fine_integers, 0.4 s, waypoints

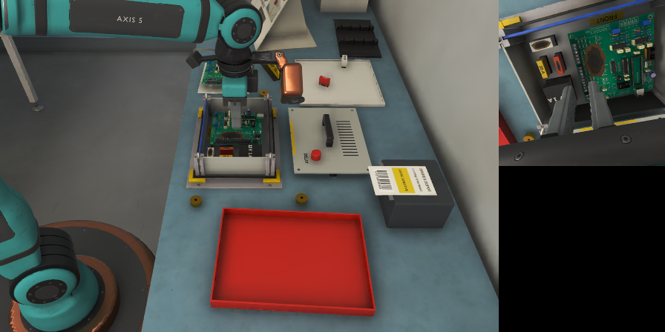R 472 256 92, 0 0 -100, -10 99 0, 18. Camera 582 -466 671, -8 70 -70, 99 11 0
47193,25642,9166,-1595,31366,-60,1829

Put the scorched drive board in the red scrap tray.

47253,25593,3390,-1615,31361,-54,1829
